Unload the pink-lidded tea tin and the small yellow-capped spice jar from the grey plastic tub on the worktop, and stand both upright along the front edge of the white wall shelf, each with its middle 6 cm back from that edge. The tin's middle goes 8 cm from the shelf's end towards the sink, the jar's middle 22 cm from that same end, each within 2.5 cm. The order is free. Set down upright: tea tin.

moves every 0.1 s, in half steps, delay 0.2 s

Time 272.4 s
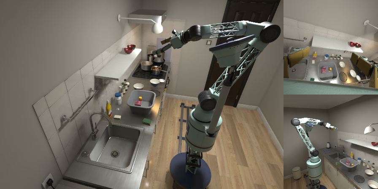C533 R534609596427548548544479587176e713562544

hold
B500502500
B500506500
B500511500
B500517500
B500524500
B500530500
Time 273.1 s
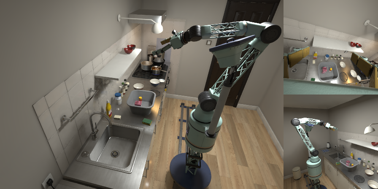C533 R533609593427548548544480588176e712562540

B500535500
B500540500
B500544500
B500549500
B500554500
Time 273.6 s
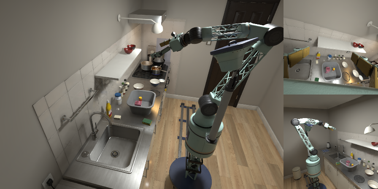C533 R528609574426548548544480588176e708562521

B500558500
B500561500
B500564500
B500567500
B500570500
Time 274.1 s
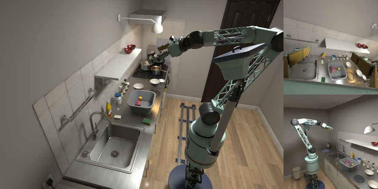C533 R521609545427548548544480588176e701562492

B500571500
B500572500
B500573500
B500574500
B500574500
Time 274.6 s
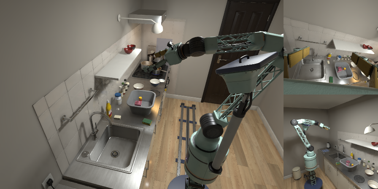C533 R513609509427548548544480588176e692562456

B500573500
B500572500
B500570500
B500568500
B500566500
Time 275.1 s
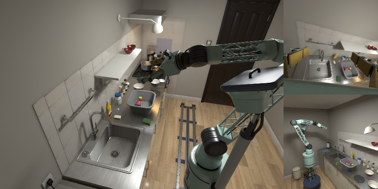C533 R504609473427548548544480587176e683562420

B500563500
B500559500
B500555500
B500551500
B500547500
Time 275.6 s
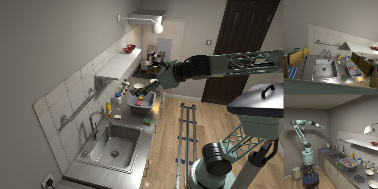C533 R497609442427548548544479587176e676562389

B500542500
B500536500
B500531500
B500526500
B500520500
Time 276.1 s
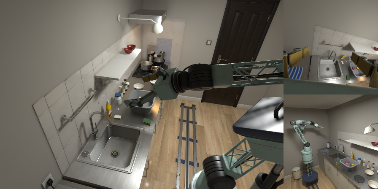C533 R492609421427548548544479587176e671562369

B500514500
B500508500
hold
hold
hold
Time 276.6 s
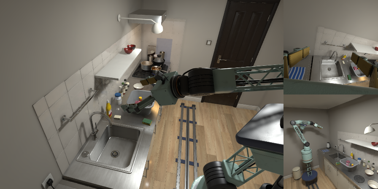C533 R490609415427548548544479587176e669562363

hold
hold
hold
R506476505501502502500
R514448510500506506500
